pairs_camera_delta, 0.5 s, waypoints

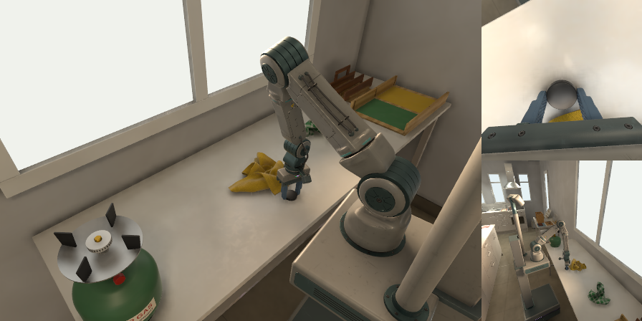R 188 123 1218, 0 78 63, -91 27 -32, 49. Base. Camera 1650, -1 -78 -62

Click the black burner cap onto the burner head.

position x=-5 y=-33 z=-28 rotation rx=-0.1 ry=-3.2 rz=-2.6 grip=-13 | base forward=+0 left=+0 turn_left=+0.0
